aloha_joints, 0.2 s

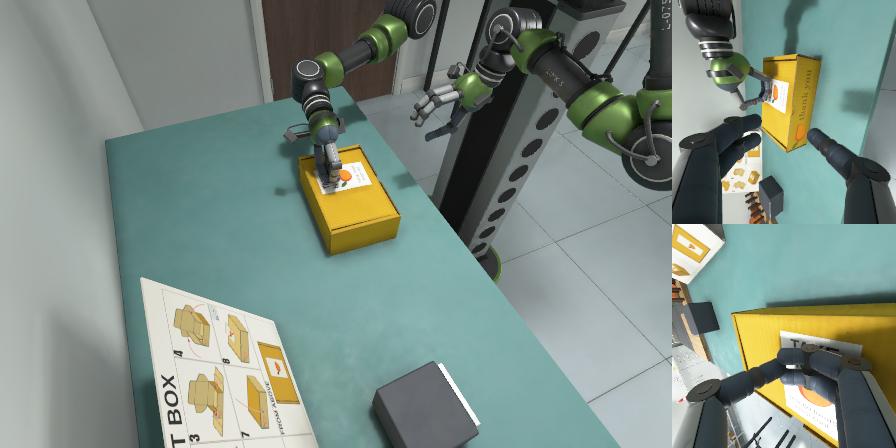R joints -20 -2 90 79 -65 91, 444 102 93, 7 63 -77, -5 -77 -63, 0, tips 0 -7 128, 12 2 129, -12 2 129. L joints -86 -44 143 -14 -97 79, 227 99 181, 81 -6 -59, -58 5 -81, 50, tips 0 34 146, 12 -32 147, -12 -33 147. Torso joints 685. Base. Camera 690 655 714, -26 -56 -78, -92 40 2
[-1.502, -0.762, 2.500, -0.246, -1.698, 1.387, 0.39, 0.000, 0.034, 0.146, 0.012, -0.032, 0.147, -0.012, -0.033, 0.147, -0.351, -0.029, 1.564, 1.384, -1.134, 1.597, 0.00, 0.000, -0.007, 0.128, 0.012, 0.002, 0.129, -0.012, 0.002, 0.129, 0.685, 0.000, 0.000, 0.000]

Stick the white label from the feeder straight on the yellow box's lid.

[-1.507, -0.762, 2.501, -0.246, -1.700, 1.391, 0.40, 0.000, 0.034, 0.146, 0.012, -0.033, 0.147, -0.012, -0.033, 0.147, -0.381, -0.105, 1.691, 1.368, -1.122, 1.653, 0.00, 0.000, -0.005, 0.128, 0.012, 0.003, 0.130, -0.012, 0.003, 0.130, 0.684, 0.000, 0.000, 0.000]
